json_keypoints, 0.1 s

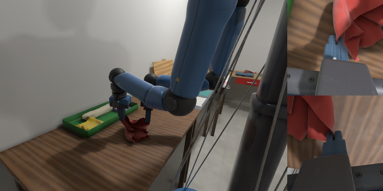R 374 -31 60, -1 5 -100, 42 -90 -5, 3. L 453 96 100, 4 -17 -98, -95 -31 2, 2. Base. Camera -2 626 456, 50 -80 -32, -84 -54 4
{"right": {"points": [374.3, -36.7, 179.7, 368.7, -20.7, 60.3, 378.3, -41.1, 59.3]}, "left": {"points": [448.3, 116.6, 217.9, 442.1, 92.8, 100.0, 463.0, 99.5, 99.6]}, "base": [0.0, 0.0, 0.000]}

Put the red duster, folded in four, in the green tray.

{"right": {"points": [374.4, -37.1, 180.6, 368.5, -20.3, 61.3, 379.6, -42.6, 60.2]}, "left": {"points": [448.5, 116.1, 218.3, 441.3, 92.6, 100.3, 463.9, 99.7, 99.9]}, "base": [0.1, 0.0, 0.000]}
